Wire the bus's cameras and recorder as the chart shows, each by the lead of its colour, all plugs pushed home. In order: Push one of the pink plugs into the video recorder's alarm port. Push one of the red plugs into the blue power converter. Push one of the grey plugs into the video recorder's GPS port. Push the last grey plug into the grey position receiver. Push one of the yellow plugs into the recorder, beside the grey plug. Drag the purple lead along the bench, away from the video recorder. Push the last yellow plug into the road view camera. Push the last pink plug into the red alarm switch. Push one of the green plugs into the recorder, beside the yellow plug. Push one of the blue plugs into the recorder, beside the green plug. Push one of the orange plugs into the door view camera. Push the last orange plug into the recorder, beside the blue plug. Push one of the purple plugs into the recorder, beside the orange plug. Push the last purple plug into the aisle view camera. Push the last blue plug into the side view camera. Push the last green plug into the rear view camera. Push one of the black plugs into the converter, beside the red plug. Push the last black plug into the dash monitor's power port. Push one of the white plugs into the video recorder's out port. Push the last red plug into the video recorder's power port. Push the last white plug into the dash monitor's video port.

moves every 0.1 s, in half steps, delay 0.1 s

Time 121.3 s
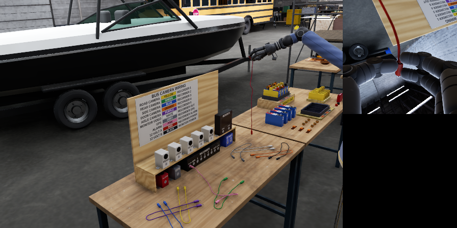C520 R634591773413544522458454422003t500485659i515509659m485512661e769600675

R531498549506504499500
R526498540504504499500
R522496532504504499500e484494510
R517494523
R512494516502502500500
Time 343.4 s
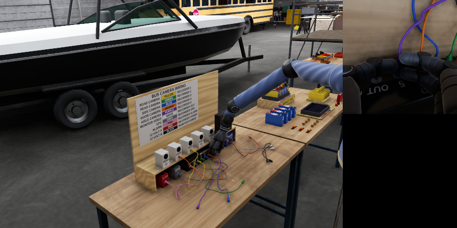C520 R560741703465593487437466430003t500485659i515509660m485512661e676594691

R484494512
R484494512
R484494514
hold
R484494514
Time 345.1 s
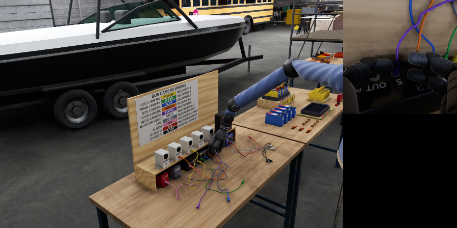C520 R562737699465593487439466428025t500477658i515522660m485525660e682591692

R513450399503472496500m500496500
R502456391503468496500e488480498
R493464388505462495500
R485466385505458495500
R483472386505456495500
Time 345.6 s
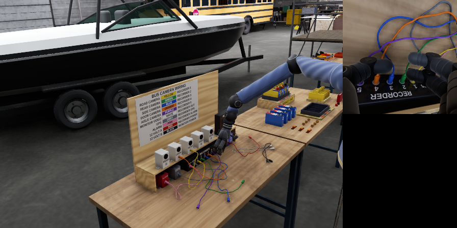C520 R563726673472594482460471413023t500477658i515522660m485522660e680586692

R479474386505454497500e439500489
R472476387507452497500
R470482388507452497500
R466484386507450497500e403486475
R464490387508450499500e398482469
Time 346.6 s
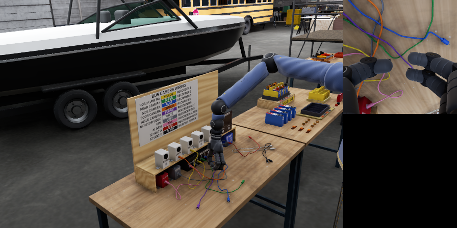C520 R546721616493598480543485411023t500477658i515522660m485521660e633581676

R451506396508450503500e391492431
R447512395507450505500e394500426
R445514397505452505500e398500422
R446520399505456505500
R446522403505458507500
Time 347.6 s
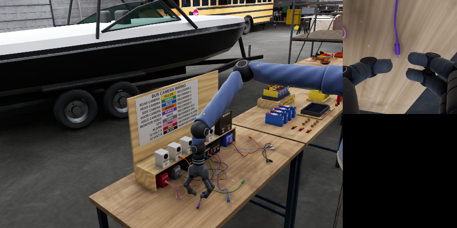C520 R521732571499599486592496461023t500477658i515522660m485521660e591583639

R499500494
hold
hold
R505510505502496502500
R508524511502494500500
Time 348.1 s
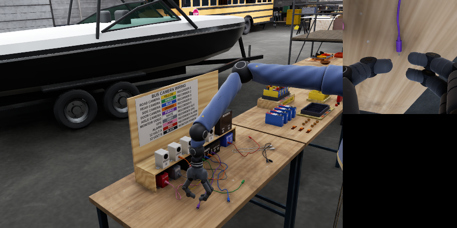C520 R520733570498599485593496462023t500477658i515522660m485521660e590584639

R510538516500492500500
R510544516500492500500
R510546514
R505538507
R502526500500498502500
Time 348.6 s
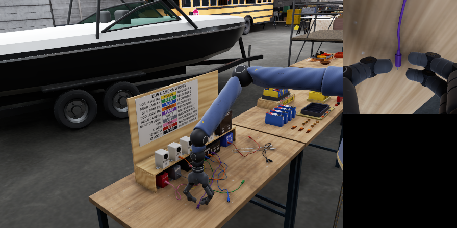C520 R522744574499599486595496468023t500477658i515522660m485521660e591591639

R502518498
R502510498
R500506498
hold
hold
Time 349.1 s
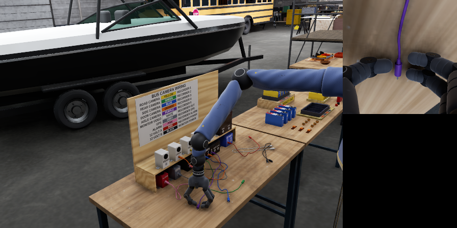C520 R522748574499599486595496469023t500477658i515522660m485521660e590593639

hold
R502500498
R502502498
R502506498e504522503
R502496498i500500501e496506497
R502496498
hold
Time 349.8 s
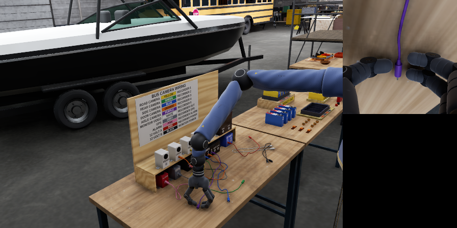C520 R522748574499599486595497469022t500477658i515522660m485521660e590593639

hold
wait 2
R500496498t500504501i500496501m500495500
R501494496
Rt500505500i500495500m500495500
Rt500504500i500495500m500495500
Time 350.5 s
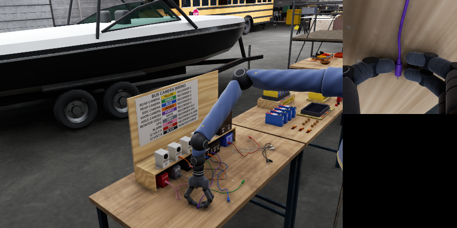C520 R522748574499599486595497469014t500481659i515517660m485517660e590593639

R502498498t500504500i500496500
Rt500504500i500497500
Rt500502498i500497499m500497499
Rt500502497i500497498m500497498
Rt500502499i500497499m500496499
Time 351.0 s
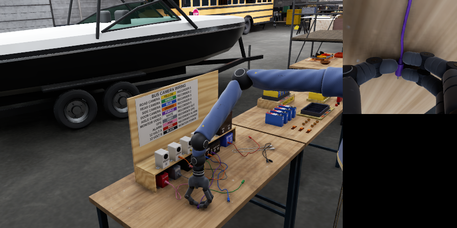C520 R522748574499599486595497469005t500485658i515513660m485513660e591593639

Rt500502499m500497499
Rt500503499m500496499
Rt500504498i500497499m500496498
Rm500495498
Rt500505497i500496498
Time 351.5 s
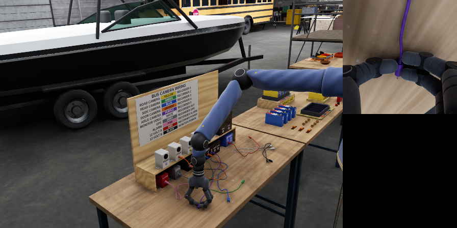C520 R522748574499599486595497469005t500485658i515511660m485512660e591593639

R500496498m500494497
R500492498t500506497i500496498
R500484498i500495498m500493497
R502468498t500507497
R502454498t500508496i500495497m500492496
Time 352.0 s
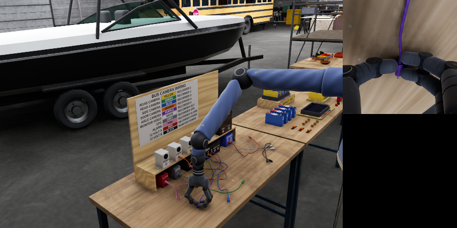C520 R522745574499599486595497469004t500485658i515510660m485512661e591591640

R503450496
R503456496t500509495i500494496m500491495
R500472498
hold
Rt500510495i500493497m500490495
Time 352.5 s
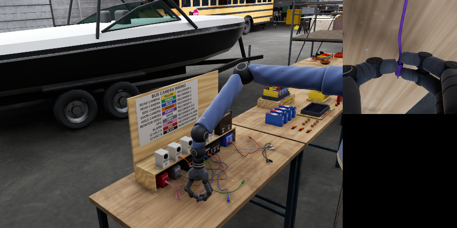C520 R522737574499599486595497469004t500485659i515510659m485512661e592586641

hold
R503496496t500511493i500492496m500489494
hold
Rt500512493i500491495m500488494
R505496497
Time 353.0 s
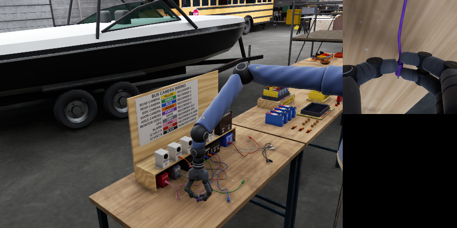C520 R522737574499599486595497469003t500485659i515510660m485513661e592586641

Rt500513492m500487493
hold
Rt500514491i500490494m500486492
hold
R503490507500504500500
R509476520500510500500
R518462543500520500500e534482542
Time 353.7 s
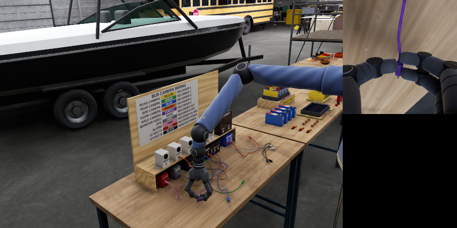C520 R523736575499599486594496467003t500485659i515509660m485512661e594585644

R528452569500534500500
R537450588500548502500
R542454595500554502500e584484577
R540458597500558500500
R534460594500562500500
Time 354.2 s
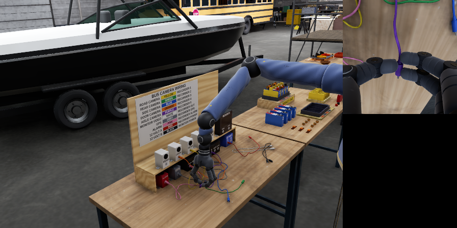C520 R531724596492599487576498435003t500485659i515509660m485512661e614579663

R536466596500564500500
R536466598502564500500e584496557
R536468600502566500500e578492548
R532470596502566500500e573496541
R532474598502568500500e569502537
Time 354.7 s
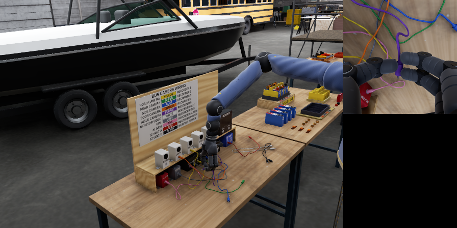C520 R540716622485599494527498404003t500485659i515509660m485512661e636578677

R530476599502568500500e564504532
R527478601504566501500e559500527
R527484603504564501500e551502522
R523484605504564501500
R517486606502562500500
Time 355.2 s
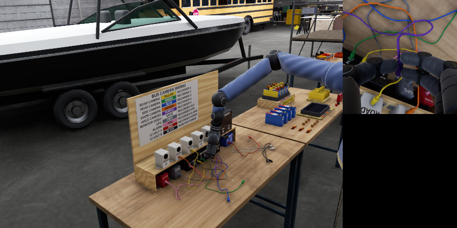C520 R546711649483599505468499405003t500485659i515509660m485512661e651578684

R509496602502554500500
R500502597502544500500e508506503
R492506578502530498500
R487506549504516499500
R488504525504506501500
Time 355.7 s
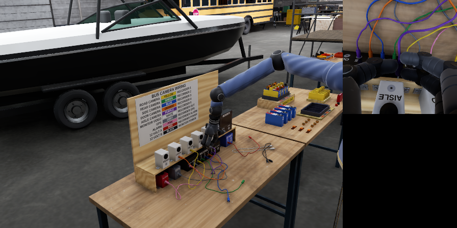C520 R547712674487599511434500425003t500485659i515509660m485512661e653579685

hold
hold
hold
hold
R494494501
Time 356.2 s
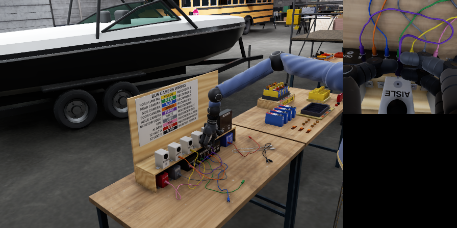C520 R546712676487598513433501426003t500485659i515509660m485512661e653580685

R489492506
R487492508
R489496506
R491500505
R493502507
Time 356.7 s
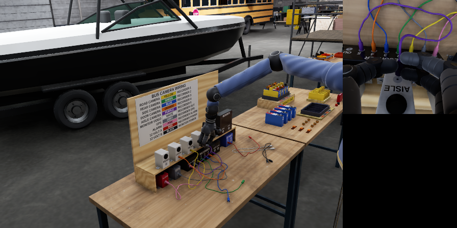C520 R543712678487598513433501426003t500485659i515509660m485512661e651580684

R493500507
R493496505
R495494503
hold
hold
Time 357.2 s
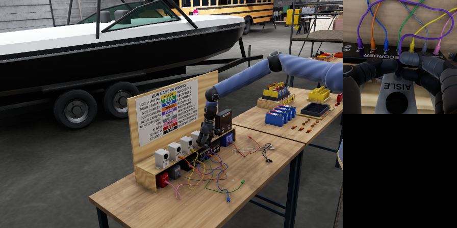C520 R541713680487598513433501426003t500485659i515509659m485512661e650580683

hold
R496494501
R493494505
R489494508
R486494512
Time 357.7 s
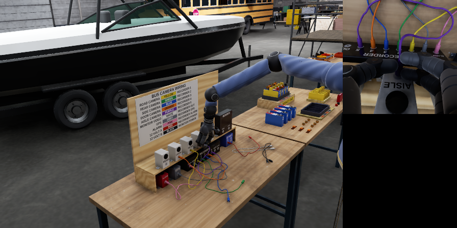C520 R541713681487598513433501426003t500485659i515509659m485512661e649581683

R484494512
R486496512
R486494512
R484494514
hold
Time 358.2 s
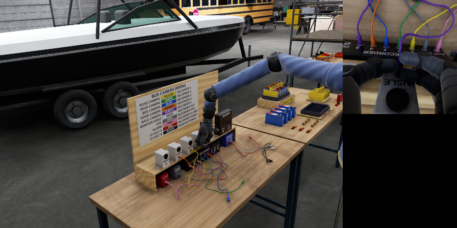C520 R540713681487598513433501426003t500485659i515509659m485512661e648581683

hold
R489494508t500515491
R495494503t500510494i500495497m500491495
R498494500t500499498i500505499m500501497
R500496498t500492501i500512501m500508499
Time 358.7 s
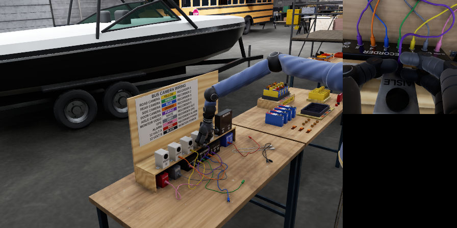C520 R540713681487598513433501426003t500485659i515509659m485512661e648581683

R501494496t500491501i500512501m500510499
R503490494t500492501i500509502m500511501
R509480481500498500500t500497499i500503500m500511502e502492500
R519472466500494500500t500500499i500501500m500509502e510488503
R533472442500484500500m500502501e519486507
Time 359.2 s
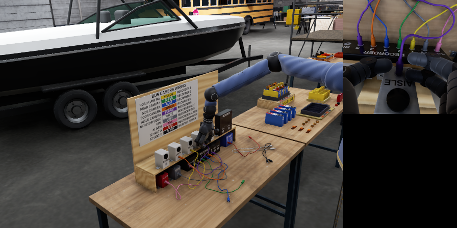C520 R541711680487598513434500425024t500476659i515522660m485523660e651579684

R540480419498470500500m500498500
R539490403498456500500m500496500
R531500401498448498500
R525510403498442498500
R523514402498440498500e492500497
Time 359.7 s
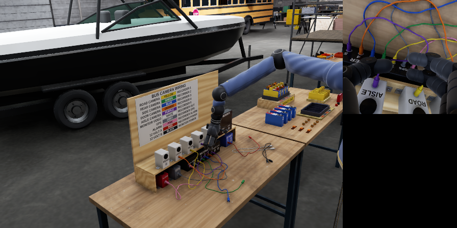C520 R549709658484598507463500407023t500477658i515522660m485522660e655578686

R523516402496436497500
R520516404496434497500
R520518408498434500500
R518520410498434500500e471502490
R518522410498434498500
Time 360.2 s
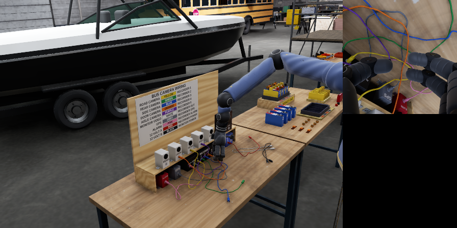C520 R554714634484599496520500402022t500477658i515522660m485521660e650578684

R516522409498434498500
R516524409498434498500e460524484
R513522411498434498500
R516524409498434498500e451532476
R516526407498434498500e445524474
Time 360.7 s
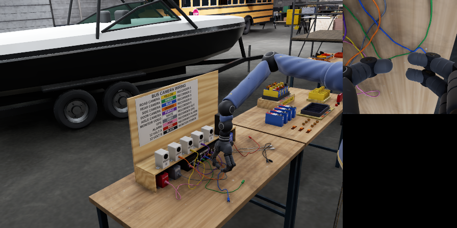C520 R558721611491599488572498431022t500477658i515522660m485521660e638581678

R516528407500436498500e436520466
R514528405500438500500e428510457
R514532409500446500500
R512530421500454498500
R510526445500470498500
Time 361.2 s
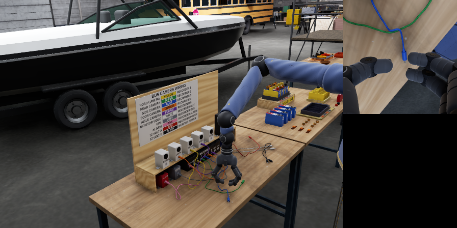C520 R562729587500599486597497478022t500477658i515522660m485521660e620585667

R507518467500484500500
R504508484
R503502492500498500500
hold
hold
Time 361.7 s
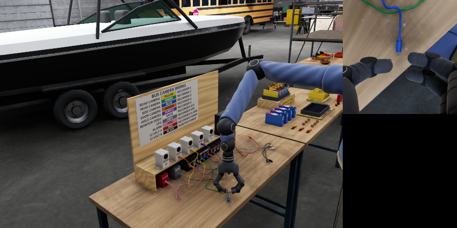C520 R563733581502599486599496489022t500477658i515522660m485521660e616587664

hold
hold
hold
R500498500
hold
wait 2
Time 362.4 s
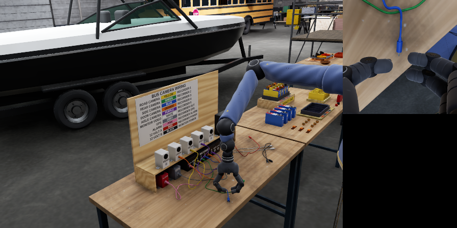C520 R563733582502599486599496489022t500477658i515522660m485521660e616587664

R503510505
R504524513
R508538517
R506542517500502502500
R504544513e511540506
R503538507e517548509
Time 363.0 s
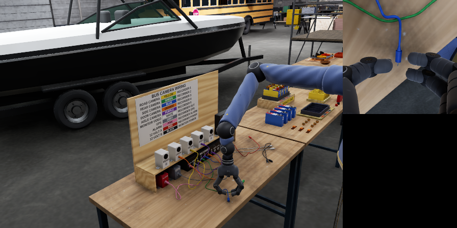C520 R564742585502599486599496488022t500477658i515522660m485521660e618594666

R504526501500500500500e513540506
R502518500
R500510498
R501506496
hold
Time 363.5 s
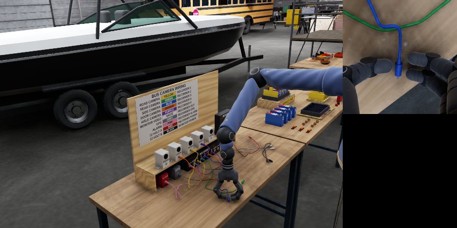C520 R564748586502599486599496488022t500477658i515522660m485521660e619599666

hold
Ri500500501
hold
Rt500503500i500497501m500496500
R500496498t500505500i500496501m500495500
R501496496i500495500m500495500
Rt500504500i500495500m500495500
R503498496t500503500i500495500m500496500
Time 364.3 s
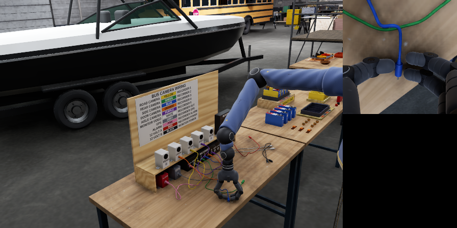C520 R564748586502599486599496488013t500481658i515517660m485516660e619599666

Rt500503500
Rt500500499i500499499m500499499
Rt500502499i500498499m500497499
Rt500502499i500498499
hold
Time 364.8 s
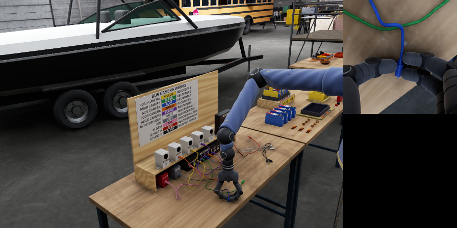C520 R564748586502599486599496488006t500484658i515513659m485513660e619599666

Rt500502499i500498500m500497499
Rt500503499
Ri500497499
Rt500504498m500496498
Rt500505498i500496499m500495498
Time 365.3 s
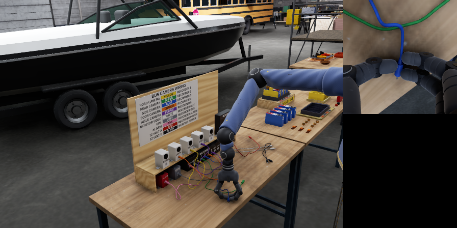C520 R564748586502599486599496488005t500485658i515512660m485512660e619599666

hold
R502492498t500506497i500496498m500494498
R502484498i500495498m500493497
R500468498t500507496i500495497
R500454498t500508496i500495497m500492496
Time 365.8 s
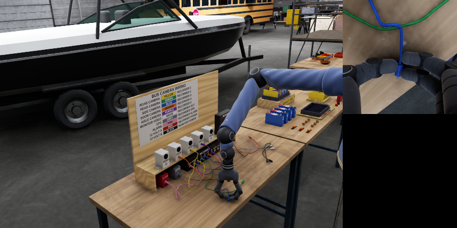C520 R564746586502599486599496488004t500485658i515511660m485512660e620598667

R500448498i500494497
R503456496t500509495
R503472496
Ri500493496m500490495
Rt500510494
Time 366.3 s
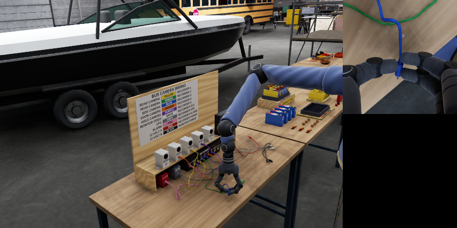C520 R564737586502599486599497488003t500485659i515510660m485512661e621593668

hold
hold
R504484513500506500500t500511493i500492495m500489494
R505470531500516500500e533482523
R510462558500530500500t500512493i500491495m500488494e559476539
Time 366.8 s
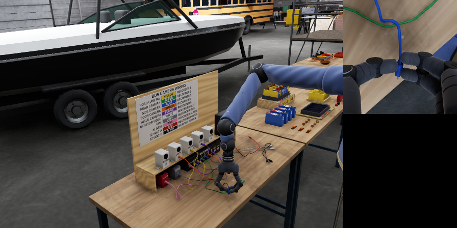C520 R564734589501599486598496483003t500485658i515510659m485512661e625592670

R513460579500542500500e578478548
R516460595502552500500t500513492i500491495m500487493
R515462599502558500500
R512464597502560502500t500514491i500490494
R512468595502562500500e589492538
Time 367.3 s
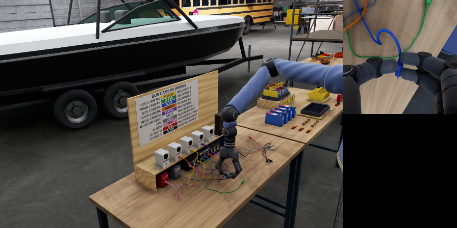C520 R567725613494599487581497441003t500485659i515509659m485512661e647588683

R512470597502564500500e578488530
R510470597502566500500
R510474595502566500500
R508474594502564500500
R508474596502564500500
